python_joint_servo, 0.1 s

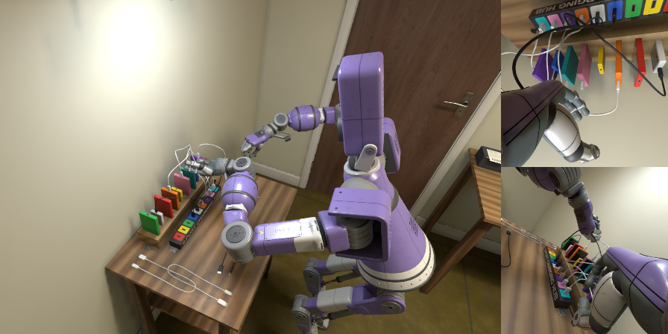R joints 88 71 -73 100 135 -31 -70, 534 -207 158, 28 37 -89, 44 77 46, 10, tips 17 30 106, 17 65 108, 7 44 74, -10 40 66. L joints 97 26 -79 103 2 -75 -64, 665 60 270, 92 32 22, -36 50 79, 50, tips 15 -14 125, 24 -79 125, 6 -79 125, -10 -40 66. Torso joints 400. Base. Camera 175 797 1049, 24 -71 -66, -92 -38 8
right.servo_j([1.531, 1.238, -1.276, 1.749, 2.359, -0.541, -1.215])
right.gripper.move(0.010)
right.move_thumb(0.017, 0.030, 0.106)
right.move_index(0.017, 0.065, 0.108)
right.move_middle(0.007, 0.044, 0.074)
right.move_ring(-0.010, 0.040, 0.066)
left.servo_j([1.694, 0.460, -1.371, 1.804, 0.028, -1.301, -1.123])
left.gripper.move(0.050)
left.move_thumb(0.015, -0.014, 0.125)
left.move_index(0.024, -0.079, 0.125)
left.move_middle(0.006, -0.079, 0.125)
left.move_ring(-0.010, -0.040, 0.066)
torso.move(0.400)
base.move(0.000, 0.000, 0.000)

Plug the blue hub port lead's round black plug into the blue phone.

right.gripper.move(0.009)
right.move_thumb(0.017, 0.029, 0.106)
left.servo_j([1.669, 0.449, -1.355, 1.807, -0.016, -1.339, -1.065])
